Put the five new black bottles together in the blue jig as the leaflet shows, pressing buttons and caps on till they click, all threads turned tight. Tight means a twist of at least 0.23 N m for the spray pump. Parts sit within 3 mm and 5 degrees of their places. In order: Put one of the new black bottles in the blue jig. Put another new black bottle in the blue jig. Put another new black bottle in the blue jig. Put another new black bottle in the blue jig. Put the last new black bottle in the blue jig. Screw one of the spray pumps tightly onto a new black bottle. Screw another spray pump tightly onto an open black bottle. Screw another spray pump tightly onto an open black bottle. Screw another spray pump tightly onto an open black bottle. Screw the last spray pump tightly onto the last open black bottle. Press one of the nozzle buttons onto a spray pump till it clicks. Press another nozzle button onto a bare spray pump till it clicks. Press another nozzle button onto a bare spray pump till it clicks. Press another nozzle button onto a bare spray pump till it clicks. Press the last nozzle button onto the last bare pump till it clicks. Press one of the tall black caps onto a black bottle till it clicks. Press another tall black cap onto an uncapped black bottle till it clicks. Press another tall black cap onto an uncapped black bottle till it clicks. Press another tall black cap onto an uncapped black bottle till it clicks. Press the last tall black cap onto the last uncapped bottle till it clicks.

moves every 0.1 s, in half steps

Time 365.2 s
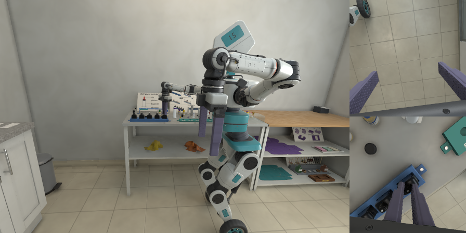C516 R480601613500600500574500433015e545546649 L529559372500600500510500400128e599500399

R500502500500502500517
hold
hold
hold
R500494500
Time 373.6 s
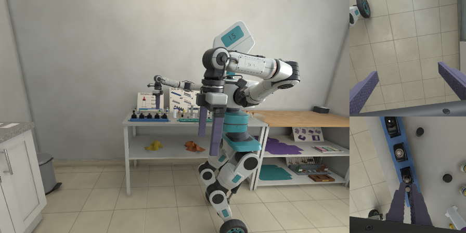C516 R464588612500600500531500595011e532537638 L529559372500600500510500400128e599501399

hold
R496522499
R492542497
R494544498
R498532499
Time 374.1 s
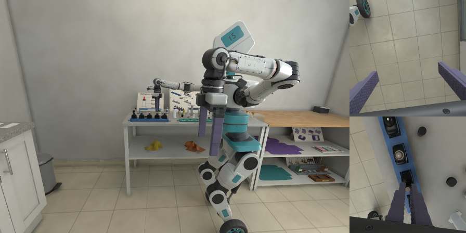C516 R463595611501600500531500595011e532540637 L529559372500600500510500400128e599501399

R500524500
R500520500
hold
R500512500
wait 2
R500506500500500500510
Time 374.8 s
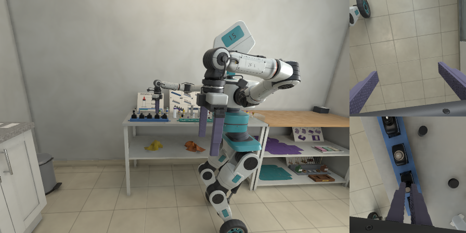C516 R463597611500600500531500595011e532541638 L529559372500600500510500400128e599501399

R500502500500500500516
R500500500
hold
hold
R500494500
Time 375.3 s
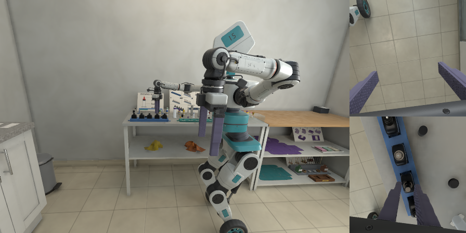C516 R463598611500600500531500595027e533541638 L529559372500600500510500400128e599501399

R502472501
R508448506
R529438521
R555440537
R573454550
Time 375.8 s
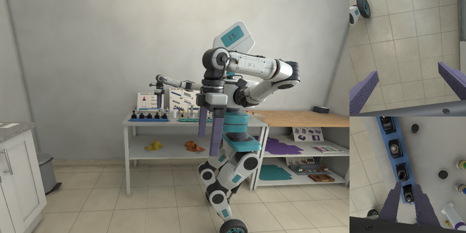C516 R469585616499600500531500595027e537537643 L529559372500600500510500400128e599501399

R582472554
R587486557
R588492559
R588496559
R588500559
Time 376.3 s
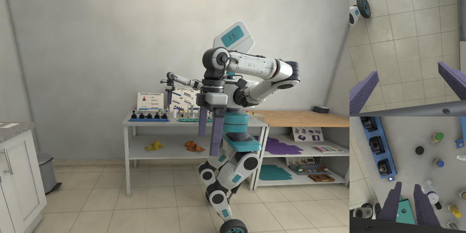C516 R493580632499600500531500595027e559535659 L529559372500600500510500400128e599501399

R588502559
R588502559
R588500559
R587500560
R587500560
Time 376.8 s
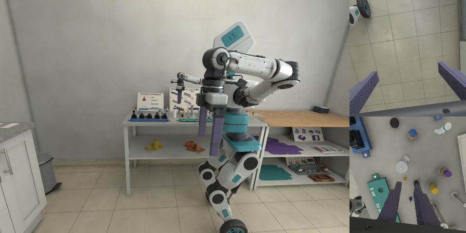C516 R517580649499600500531500595027e588530667 L529559372500600500510500400128e599501399

R588500559
R587500557
R587500557e592484482
R588500559e585494477
R588500559e581492472
